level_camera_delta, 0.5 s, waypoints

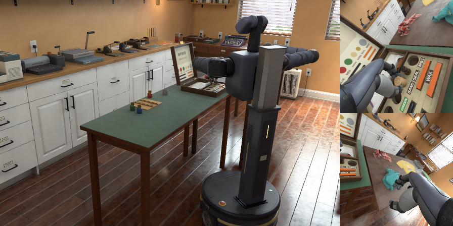R 681 527 2388, -4 98 17, -23 -18 96, 39, tips 15 20 124, 24 74 126, 7 74 125, -10 40 66, -21 39 59. L 372 667 2395, 0 100 0, 39 0 -92, 21, tips 15 -26 124, 24 -62 125, 6 -62 125, -10 -43 56, -22 -41 51. Base. Camera 1510, 1 37 93, 100 -3 0

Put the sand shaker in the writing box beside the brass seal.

R500500500500500500499t500500500i500500500m500500500r500500500l500500499 L500500500500500500520t500508500i500488500m500488500r500500503l500501503 B500500500
